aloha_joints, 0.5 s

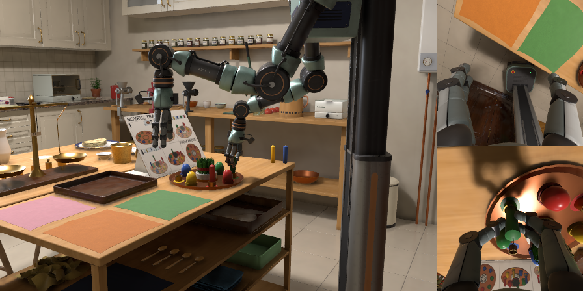R joints -16 23 87 19 -63 -62, 340 -396 832, 14 -7 -99, 46 89 0, 13, tips 0 -15 145, 12 15 146, -12 15 147. L joints 19 -10 89 -10 -108 90, 511 175 1028, 0 0 -100, 0 -100 0, 126, tips 0 75 145, 12 -74 147, -12 -74 147. Torso joints 936. Base. Camera 246 1375 1226, 9 -98 -18, -100 -9 0
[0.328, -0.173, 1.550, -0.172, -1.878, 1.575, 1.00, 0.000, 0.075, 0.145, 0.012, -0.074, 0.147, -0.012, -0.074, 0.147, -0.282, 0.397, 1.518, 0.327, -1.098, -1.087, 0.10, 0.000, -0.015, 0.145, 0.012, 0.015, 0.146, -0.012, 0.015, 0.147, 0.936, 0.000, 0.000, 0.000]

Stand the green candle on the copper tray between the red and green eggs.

[0.328, -0.173, 1.550, -0.172, -1.878, 1.575, 1.00, 0.000, 0.075, 0.145, 0.012, -0.074, 0.147, -0.012, -0.074, 0.147, -0.269, 0.383, 1.481, 0.319, -1.075, -1.101, 0.00, 0.000, -0.004, 0.141, 0.012, 0.008, 0.144, -0.012, 0.006, 0.144, 0.936, 0.000, 0.000, 0.000]
